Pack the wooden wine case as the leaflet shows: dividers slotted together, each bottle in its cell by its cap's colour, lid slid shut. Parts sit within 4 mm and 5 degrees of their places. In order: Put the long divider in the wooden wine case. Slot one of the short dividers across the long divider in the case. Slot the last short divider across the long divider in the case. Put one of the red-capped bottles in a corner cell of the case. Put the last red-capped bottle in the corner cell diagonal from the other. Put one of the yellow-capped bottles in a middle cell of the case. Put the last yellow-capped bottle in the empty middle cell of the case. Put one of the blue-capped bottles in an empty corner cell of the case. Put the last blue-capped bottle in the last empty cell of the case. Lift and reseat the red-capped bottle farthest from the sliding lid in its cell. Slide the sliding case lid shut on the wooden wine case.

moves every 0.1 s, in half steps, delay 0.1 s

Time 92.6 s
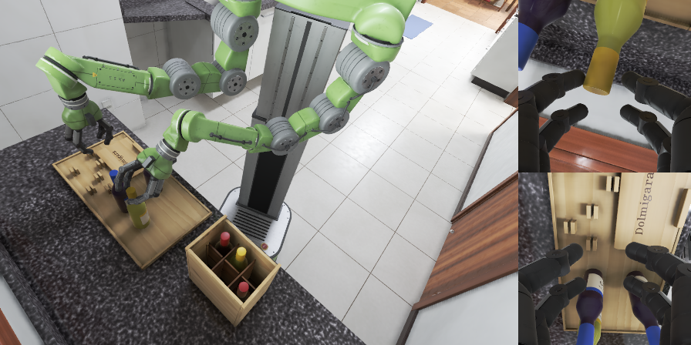C550 R396668399500600500559499581038t519473646i518527647m482527647r482473647e458629440 L435668356441566454576525440033t518521646i518473647m482477646r482523646e540651413

Lt500496500m500504500r500496500
Lt500496500m500504500r500496500
Lt500496500m500504500r500496500
Lt500496500m500504500r500496500
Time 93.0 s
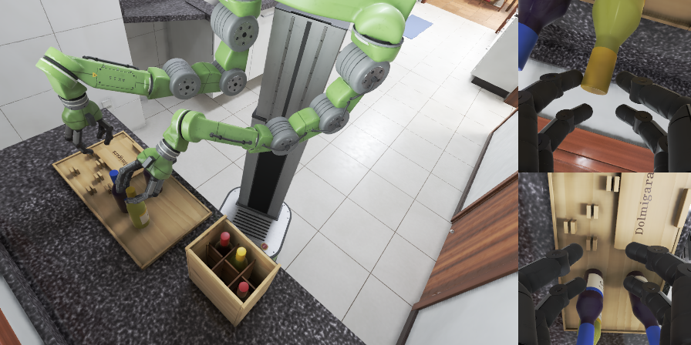C550 R396668399500600500559499581038t519473646i518527647m482527647r482473647e458629440 L435668356441566454576525440029t518517646i518472647m482481646r482519646e540651413

Lt500496500m500504500r500496500
Lt500496500m500504500r500496500
Lt500496500m500504500r500496500
Lt500496500m500504500r500496500
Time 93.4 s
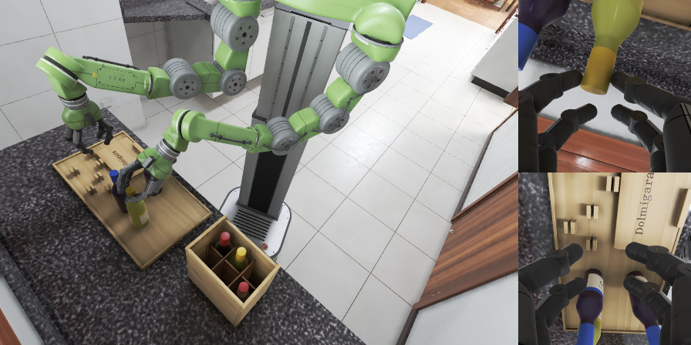C550 R396668399500600500559499581038t519473646i518527647m482527647r482473647e458629440 L435668356441566454576525440024t518512647i518472647m482486646r482514646e540651413

Lt500501500m500504500r500495500
Li500501500m500504500r500495500
Lm500504500r500495500
Lm500504500r500495500
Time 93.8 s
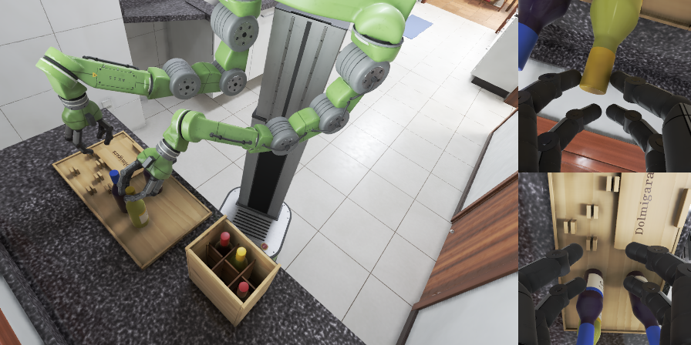C550 R396668399500600500559499581038t519473646i518527647m482527647r482473647e458629440 L435668356441566454576525440025t518512647i518471647m482491646r482508647e540651413

Lm500505500r500496500
Lt500494498i500510498m500507497r500492497
Lt500485493i500524492m500520489r500480488
Lt500478488i500535485m500530480r500469479
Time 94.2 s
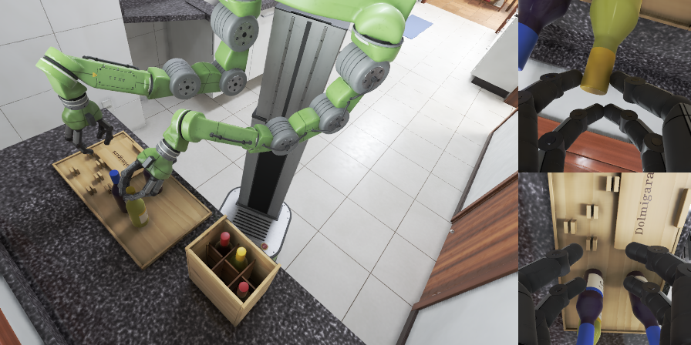C550 R396668399500600500559499581038t519473646i518527647m482527647r482473647e458629440 L435668356441566454576525440020t518510646i518474646m482494646r482505646e540651413

Lt500477487i500535484m500531479r500469478
Lm500531479
Lr500469479
hold
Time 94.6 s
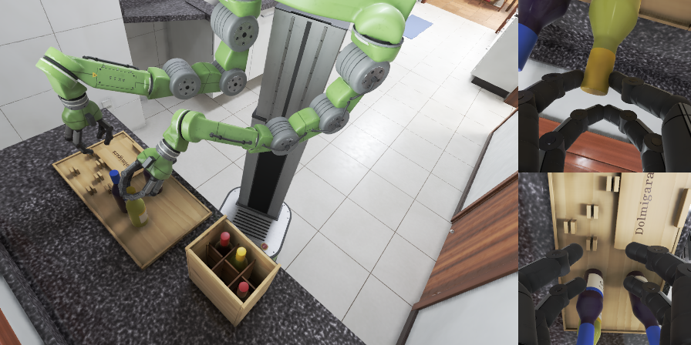C550 R396668399500600500559499581038t519473646i518527647m482527647r482473647e458629440 L435668356441566454576525440019t518509645i518475646m482495645r482504645e540651413

hold
hold
L504480499500498500500
L510460494
L518438484498496502500
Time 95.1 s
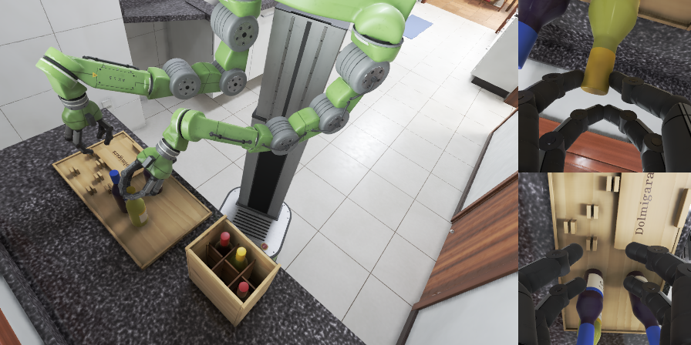C550 R396668399500600500559499581038t519473646i518527647m482527647r482473647e458629440 L436665355442567453576525441019t518510645i518475646m482495645r482504645e540650412

L532426475498492500500
L543416465500490500500
L547414457500488500500
L549416456500488500500
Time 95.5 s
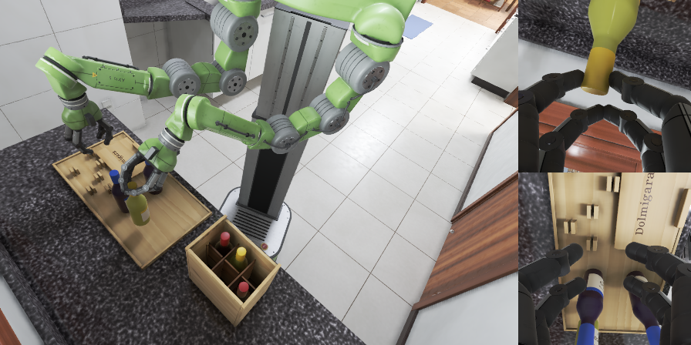C550 R396668399500600500559499581038t519473646i518527647m482527647r482473647e458629440 L443649348445566449580524445019t518510645i518475646m482495645r482504645e539645409

L549416456498488500500
L551416456498486500500
L555420455498486498500
L560424454500486498500
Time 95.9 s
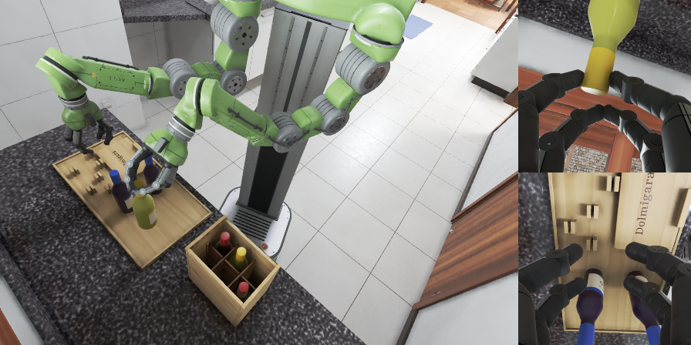C550 R396668399500600500559499581038t519473646i518527647m482527647r482473647e458629440 L454632337451566443585523453019t518510645i518475646m482495645r482504645e538638404

L564430453500484498500
L570432452498484500500
L574438453498484500500
L576446454498482498500
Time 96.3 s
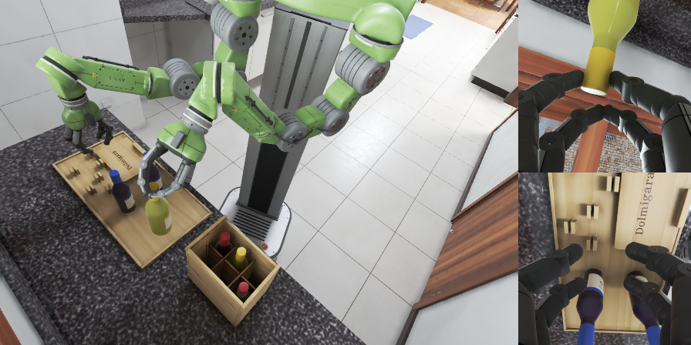C550 R396668399500600500559499581038t519473646i518527647m482527647r482473647e458629440 L466620328457566439589522461019t518510645i518475646m482495645r482504645e539632399

L580450455498482498500
L586460456498480498500
L590474457500480498500
L591488459500480498500e530496484
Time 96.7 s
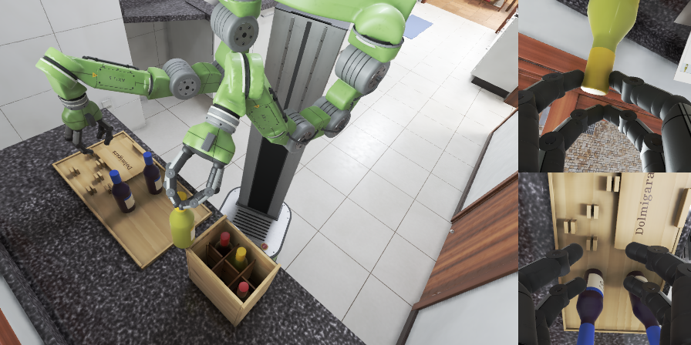C550 R396668399500600500559499581038t519473646i518527647m482527647r482473647e458629440 L486611316468566432595520475019t518510645i518475646m482495645r482504645e544627393

L590498463498480498500e531504489
L579506469498482498500e526510492
L565508476500486498500e522510493
L547504484500490500500e515508495
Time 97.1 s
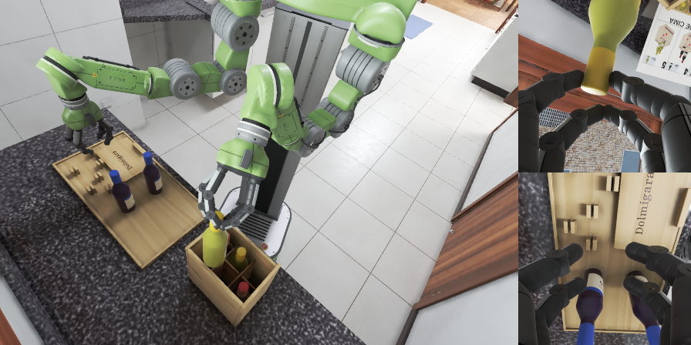C550 R397668399500600500559499581038t519473646i518527647m482527647r482473647e458629440 L501612309477566429597519486019t518510645i518475646m482495645r482504645e549628392

L532502493500492500500e509506498
L519500498e502502498
Le500500500
hold
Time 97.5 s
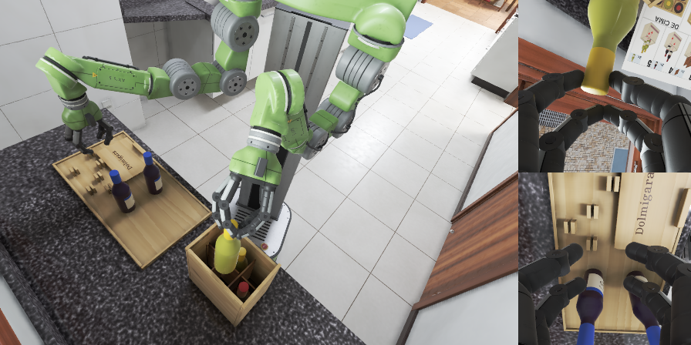C550 R396668399500600500559499581038t519473646i518527647m482527647r482473647e457629440 L506613307480566428598519491019t518510645i518475646m482495645r482504645e552630391

L503496505500500500500
L503500503
L502518502500504500500
L502538502500506500500
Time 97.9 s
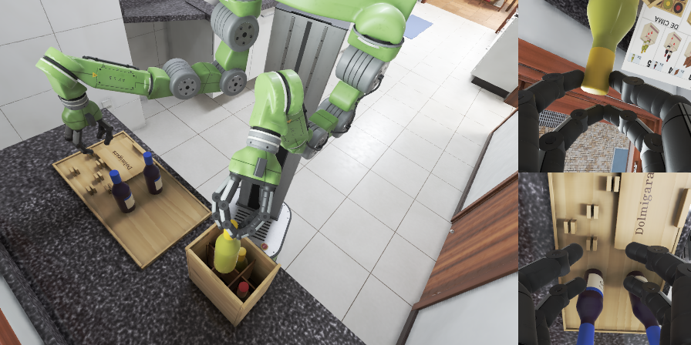C550 R396668399500600500559499581038t519473646i518527647m482527647r482473647e458629440 L506615307480566428598518489019t519510645i518475646m482495645r482504645e553631391

L504552501500506502500
L502558500
L502558500
L502556502
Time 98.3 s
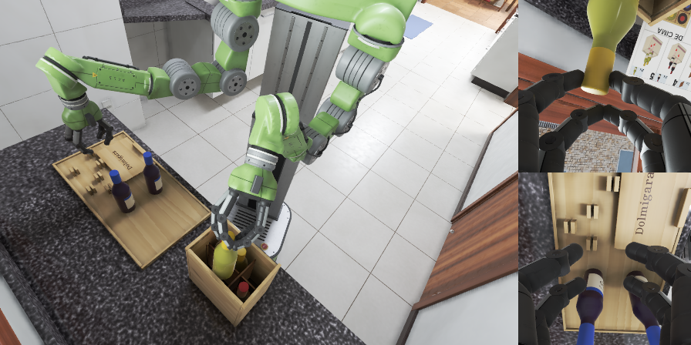C550 R396668399500600500559499581038t519473646i518527647m482527647r482473647e458629440 L506626307478566428597519487019t519510645i518475646m482495645r482504645e555638393

L503556503
L503560503
L505574503
L505590503
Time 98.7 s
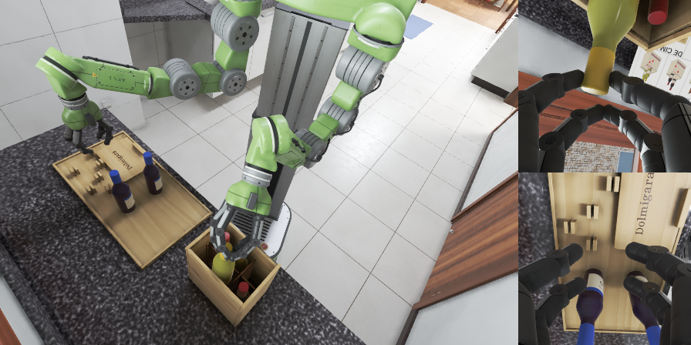C550 R396668399500600500559499581038t519473646i518527647m482527647r482473647e457629440 L506642307478566428597519487019t519510645i518475646m482495645r482504645e559648398

L503598503
L503594505
L503580505
L503562503500500500500
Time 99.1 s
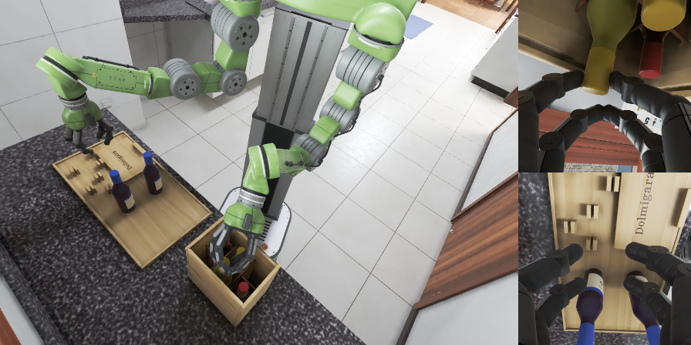C550 R396668399500600500559499581038t519473646i518527647m482527647r482473647e458629440 L506661307478566428597519487019t519510645i518475646m482495645r482504645e563656403

L503538503
L505522505
L503506503
L503500503
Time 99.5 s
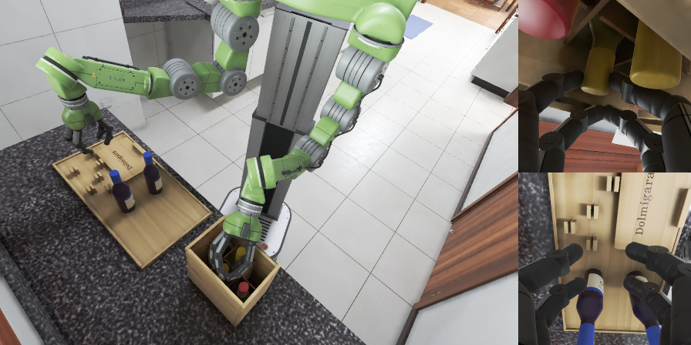C550 R396668399500600500559499581038t519473646i518527647m482527647r482473647e457629440 L506668307478566428597519487019t518509645i518475646m482495645r482504645e565660405

hold
hold
Lt500496497i500512496
Lt500511499i500490500
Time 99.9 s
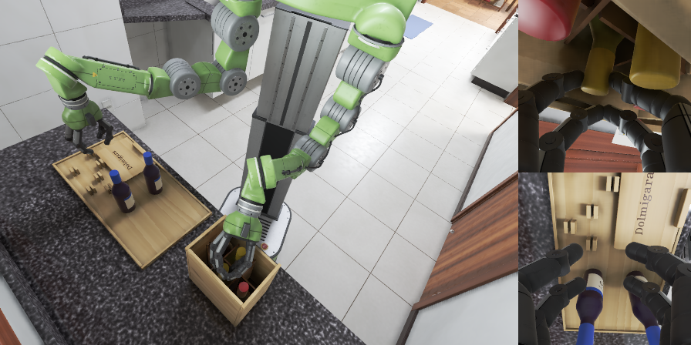C550 R396668399500600500559499581038t519473646i518527647m482527647r482473647e457629440 L506668307478566428597519487019t518510645i518475646m482495645r482504645e565660405

Lt500509498
Lt500510498i500489500
L504500501t500503501i500493500
Lt500499502i500498500
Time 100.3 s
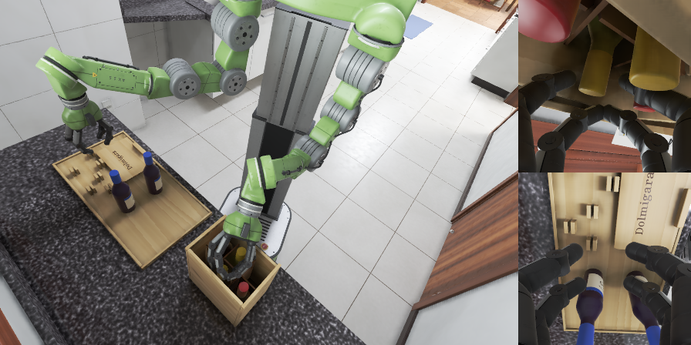C550 R396668399500600500559499581038t519473646i518527647m482527647r482473647e457629440 L506669307478566428597519487039t518521643i518465646m482495645r482504645e565660405

Lt500497503i500501501
hold
L502498502
hold
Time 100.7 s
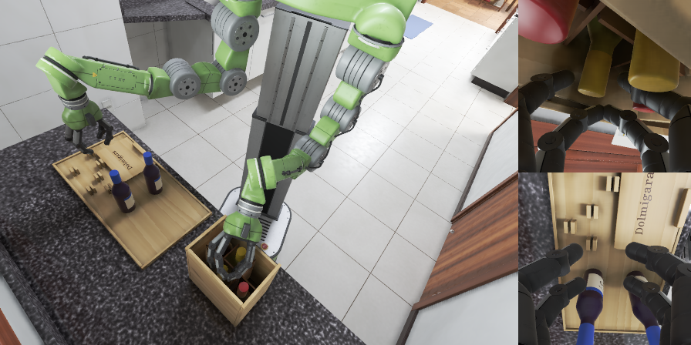C550 R396668399500600500559499581038t519473646i518527647m482527647r482473647e457629440 L506669307478566428597519487037t518518647i518465647m482495645r482504645e565660405

hold
hold
R505494497498510498500t500494500i500506500m500506499r500494500 L504476501
R508490492497518495500t500492500i500508500m500509499r500492500e493486494 L506450499e494494492
R509486490497524493500m500507500 L519430498502502500500
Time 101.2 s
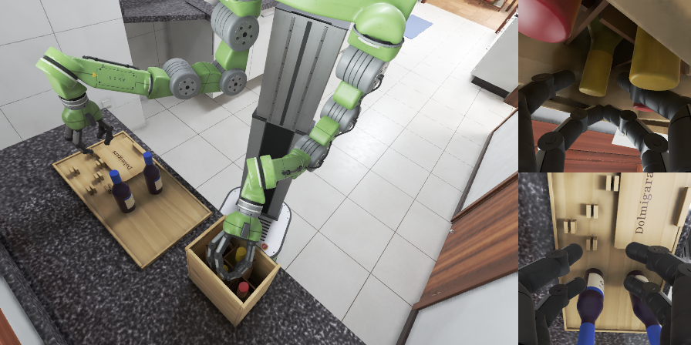C550 R397668398502600500562499578044t519470646i518530647m482529647r482470647e457627440 L506665307478566428597519487037t518518647i518465647m482495645r482504645e564659404

R511486488498528491500m500504500 L540424495506506499500
R513486487496532489500 L571436487511512498500
R515484487496534489500 L596456483515518499500
R515484489496536489500 L606468483515520499500
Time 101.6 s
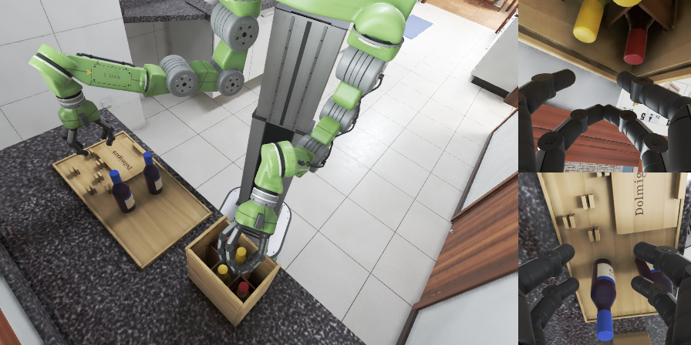C550 R399665395508600497578496563053t519465646i518535647m482535646r482466646e455625439 L516652305474570434596519482037t518518647i518465647m482495645r482504645e568654398

R517484489496536489500 L610472486515520499500
R517486489494536488500 L611478490517520498500
R514486491494534490500 L610484494517520496500
R514488493494534490500 L609496500515522495500
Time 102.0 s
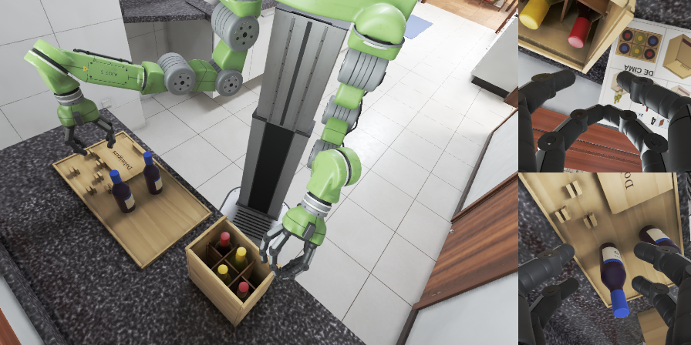C550 R401662393514599492590491543053t519465646i518535647m482535646r482465646e454624439 L536647303466576445593521471037t518518647i518465647m482495645r482504645e576650393

R518488494494536488500 L608506504515522495500
R520488494494536488500 L609516508515522495500
R522488495494534490500 L606522512516520493500
R521490497494534490500 L599526514516520493500
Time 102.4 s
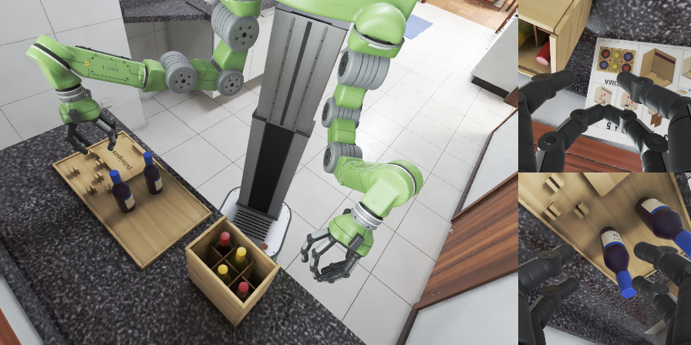C550 R405660390519597482597484516053t519465646i518535647m482535646r482465646e456624441 L562649304460583462587523457037t518518647i518465647m482495645r482504645e589644389

R521490499494534490500 L589526514514518493500
R523492499492536490500 L567522513510514494500
R524494501492536492500 L543514510507510497500
R524494503492534492500 L521506507
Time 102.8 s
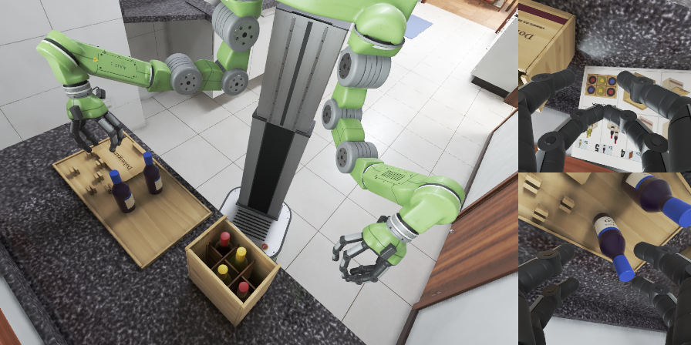C550 R410658389519594472597478491054t519465646i518535647m482535646r482465646e460629444 L578654307459588475583524449037t518518647i518465647m482495645r482504645e595639388

R526492504492534492500 Le501482504
R528494504492534492500 L502500502500500498500
R527496506492534492500 L500498502
R531498507490534491500
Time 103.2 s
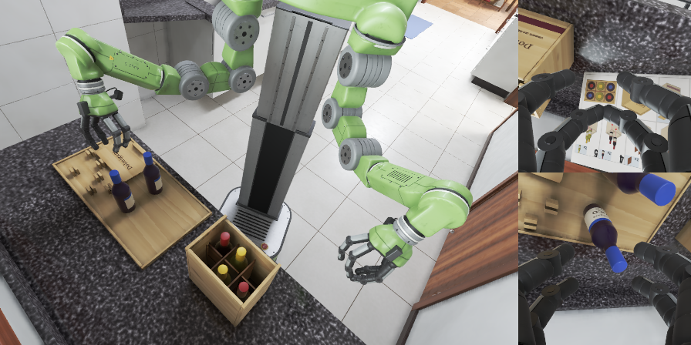C550 R415657389515591462590472468054t519465646i518535647m482535646r482465646e465637448 L580655307459588476582524448037t518518647i518465647m482495645r482504645e595637389

R533498508489536493500e534544520
R535500510489536495500
R536498512489534495500
R538500515489534495500
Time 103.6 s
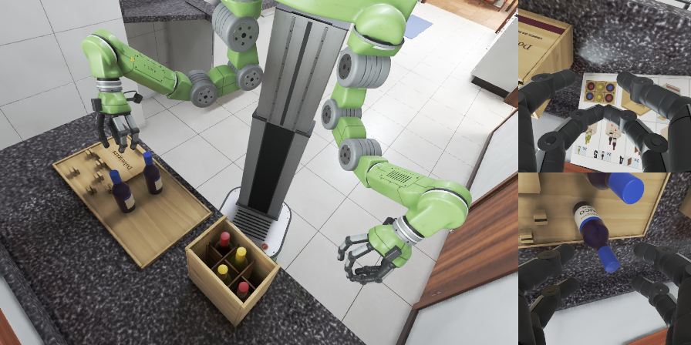C550 R421657390508588453579466450054t519465646i518535647m482535646r482465646e471645452 L580655307459588476582524448037t518518647i518465647m482495645r482504645e595638388

R538502515489534495500
R536502514489532495500
R532502513491530496500
R524504510495522497500
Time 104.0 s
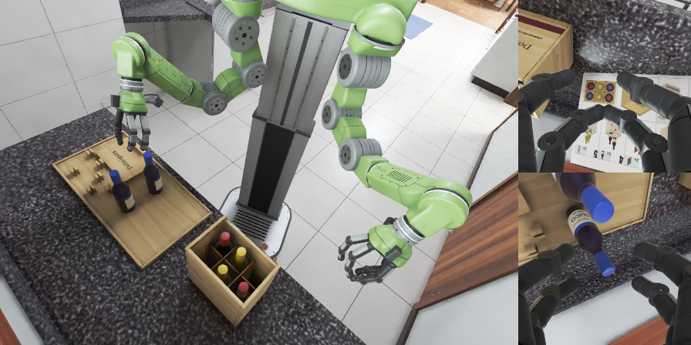C550 R429657393496583444562458433054t519465646i518535647m482535646r482465646e482658458 L580655307459588476582524448037t518518647i518465647m482495645r482504645e595637388

R517504506497514497500
R509502504497508497500
hold
hold
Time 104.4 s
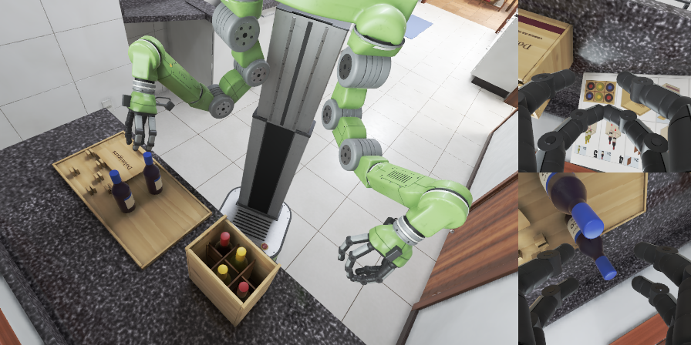C550 R433658394492581443554455429054t519465646i518535647m482535646r482465646e484660459 L580655307459588476582524448037t518518647i518465647m482495645r482504645e595637388

hold
hold
R499500504 L499498504
R497502503
hold
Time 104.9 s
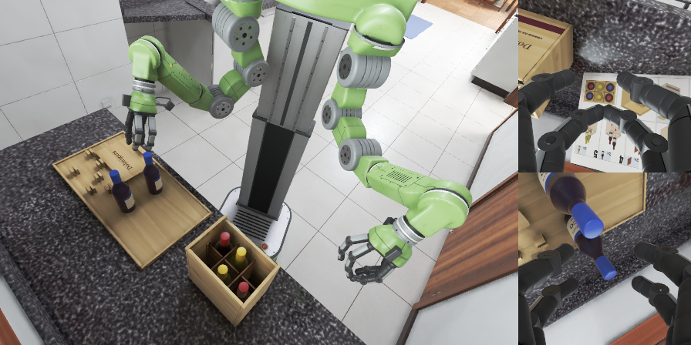C550 R432658394492581442554455429054t519465646i518535647m482535646r482465646e484660459 L580655307459588476582524448037t518518647i518465647m482495645r482504645e595638388

hold
L500500502
hold
R502508502
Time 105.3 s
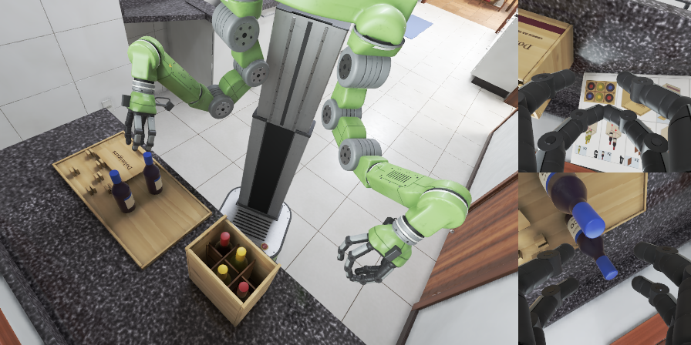C550 R432658394492581442554455429054t519465646i518535647m482535646r482465646e484660459 L580655307459588476582524448037t518518647i518465647m482495645r482504645e595638388

R502524502
R501538504
R501544504
R500540502
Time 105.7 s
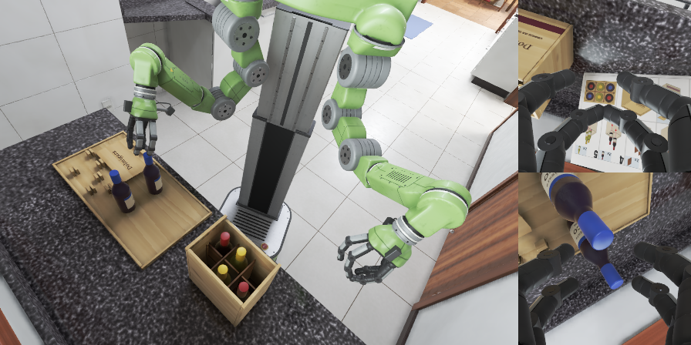C550 R432664394492581442554455429054t519465646i518535647m482535646r482465646e486663460 L580655307459588476582524448037t518518647i518465647m482495645r482504645e595638388

R500534502e516508510
R500524502
hold
hold
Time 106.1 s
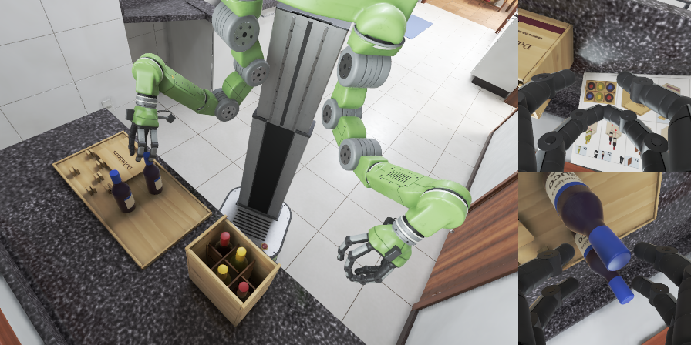C550 R432671394492581442554455429054t519465646i518535647m482535646r482465646e490666462 L580655307459588476582524448037t518518647i518465647m482495645r482504645e595637388

hold
Rt500505500i500495500m500495500r500505500
hold
Rt500505500i500495500m500495500r500505500
Rt500505500i500495500m500495500r500505500
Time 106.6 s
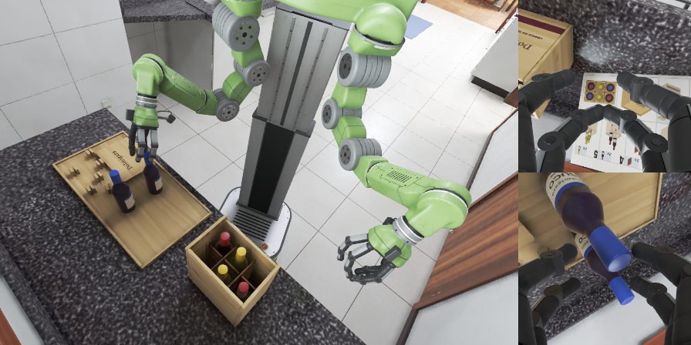C550 R432671394492581442554455429046t519470646i518531647m482531647r482469647e490666462 L580655307459588476582524448037t518518647i518465647m482495645r482504645e595637388

Rt500505500i500495500m500495500r500505500
Rt500505500i500495500m500495500r500505500
Rt500505500i500501500m500495500r500505500
Rt500505500i500501500m500495500r500505500
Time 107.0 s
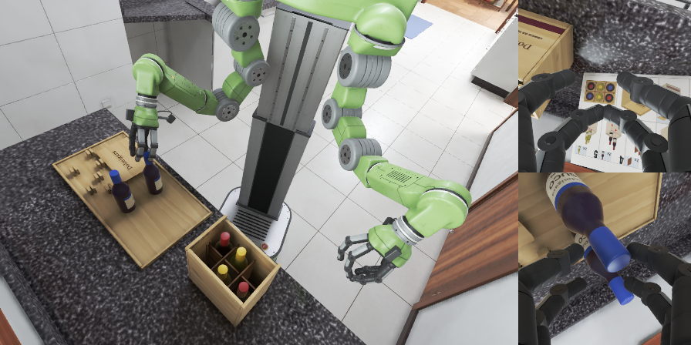C550 R432671394492581442554455429035t519476646i518527647m482526646r482475647e490666462 L580655307459588476582524448037t518518647i518465647m482495645r482504645e595637388

Rt500504500m500495500r500505500
Rt500504500m500495500r500505500
Rt500504500m500495500r500505500
Rt500504500m500495500r500505500
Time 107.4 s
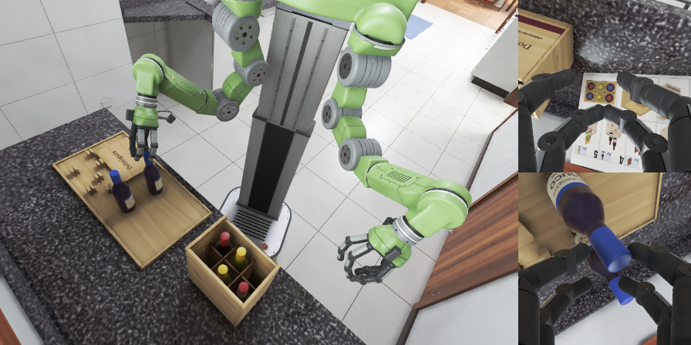C550 R432671394492581442554455429032t519481646i518529647m482520646r482481647e490666462 L580655307459588476582524448037t518518647i518465647m482495645r482504645e595637388

Rt500504500m500495500r500505500
Rt500504500m500495500r500505500
Rt500504500m500495500r500505500
Rt500504500m500495500r500505500
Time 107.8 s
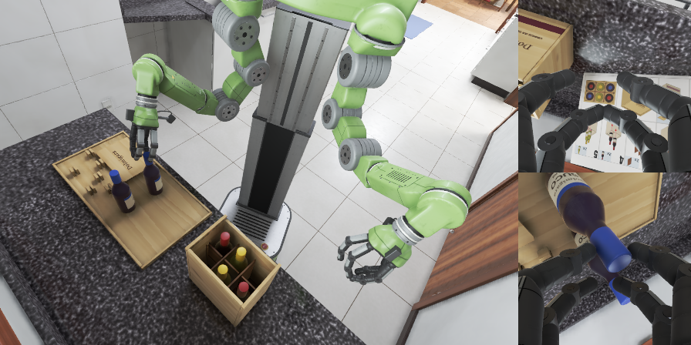C550 R432671394492581442554455429027t519486646i518529647m482514647r482487647e490666462 L580655307459588476582524448037t518518647i518465647m482495645r482504645e595637388

Rt500499500m500495500r500505500
Rt500499500m500495500r500505500
Rm500495500r500505500
Rt500501499i500497499m500499499r500501499
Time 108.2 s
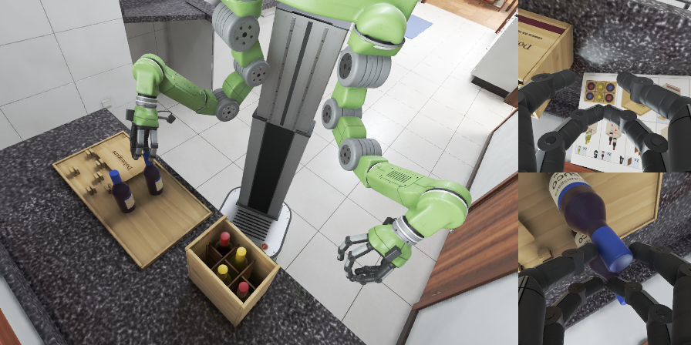C550 R432671394492581442554455429028t519486647i518530647m482508647r482492647e490666462 L580655307459588476582524448037t518518647i518465647m482495645r482504645e595637388

Rt500510496i500484496m500487493r500513493
Rt500519491i500471490m500475485r500525485
Rt500524487i500464484m500469479r500531479
Rm500470480
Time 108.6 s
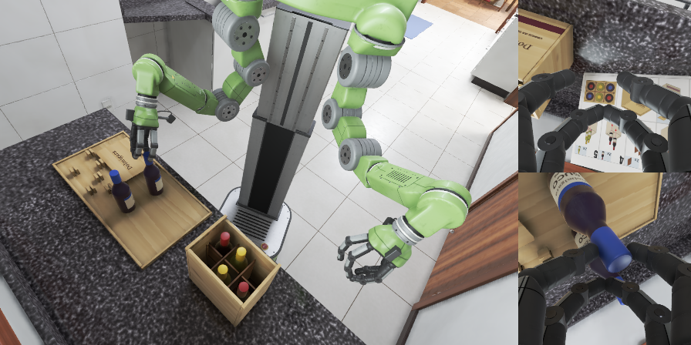C550 R432671394492581442554455429022t519489646i518526646m482505645r482495645e490666462 L580655307459588476582524448037t518518647i518465647m482495645r482504645e595637388

Rm500470480r500530480
hold
hold
R502480498500498500500 Lt500505500i500512500m500491500r500508499
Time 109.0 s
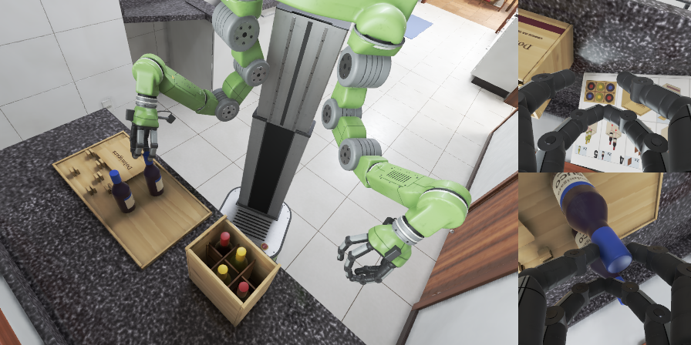C550 R432671394492581443554455429021t519490645i518526646m482505645r482495645e490665462 L580655307459588476582524448037t518518647i518465647m482495645r482504645e595637388

R504460493 Lt500510500i500506500m500476501r500526501
R510444476500494500500 Lt500515500i500498500m500470502r500531502
R518432459500490500500 Lt500512500i500493500r500525502
R521422445500486500500 Lm500488500
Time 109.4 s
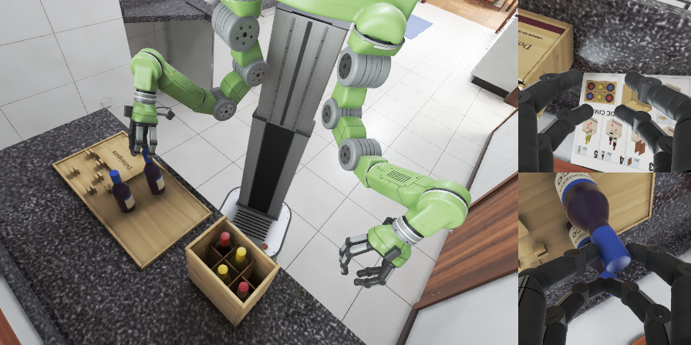C550 R434663390494582443557456430020t519489645i518525646m482505645r482495645e484661457 L580655307459588476582524448046t518531647i518469647m482471647r482528647e595637388

R524420438500484500500
R528420432500484500500 Lr500501500
R532420433500484502500
R533422434500484502500 Lm500501500
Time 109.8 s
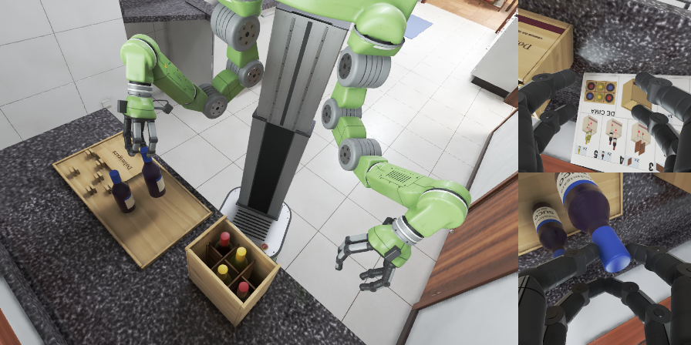C550 R438648377499582443563457436020t519489645i518525646m482505645r482495645e477653449 L580655307459588476582524448054t518535647i518466647m482464647r482536647e595637389

R536426432500484500500
R541430429500482500500
R545434428500482502500
R551440429500482502500
